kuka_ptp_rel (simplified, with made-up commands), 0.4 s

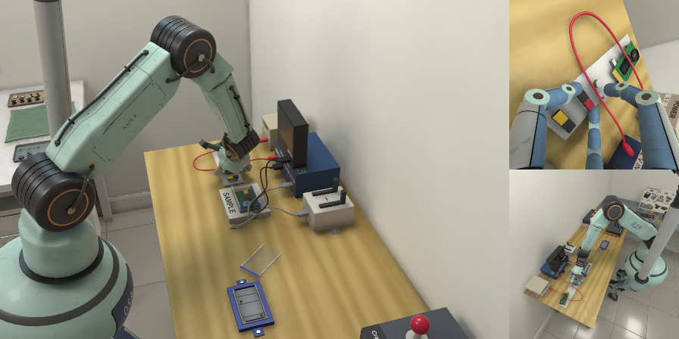R joints -44 46 107 90 32 -87, 266 500 31, -19 65 -74, 74 59 33, 36, tips 0 -27 147, 21 12 145, -23 14 147. Torso joints 275. Base. Camera 386 -784 920, -3 82 -58, 100 2 -3

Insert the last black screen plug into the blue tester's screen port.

PTP_REL {A1 0.04, A2 0.27, A3 -0.15, A4 0.15, A5 0.01, A6 -0.22}
GRIP(31.6)
SET_thumb({thumb_x 0.0, thumb_y -1.2, thumb_z 0.4})
SET_middle({middle_x -1.1, middle_y 2.4, middle_z 0.7})
